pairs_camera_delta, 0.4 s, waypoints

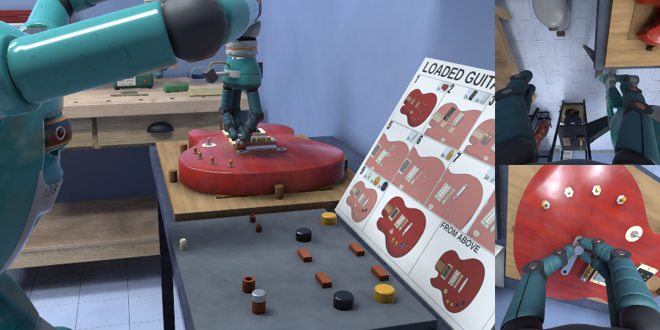R -10 -63 1107, 0 96 27, -62 -21 75, 5, tips 0 -12 145, 12 10 147, -12 9 147. L -223 -245 1450, 1 96 29, 13 29 -95, 126, tips 0 75 145, 12 -74 147, -12 -74 147. Base. Camera 1209, 0 -96 -29

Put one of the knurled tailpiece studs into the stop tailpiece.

R: position x=+0 y=+5 z=+1 rotation rx=+0.1 ry=-0.1 rz=-0.1 grip=-5 thumb thumb_x=+0 thumb_y=+8 thumb_z=-3 index index_x=+0 index_y=-7 index_z=-2 middle middle_x=+0 middle_y=-7 middle_z=-2 | L: position x=+0 y=+0 z=+0 | base forward=+0 left=+0 turn_left=+0.0
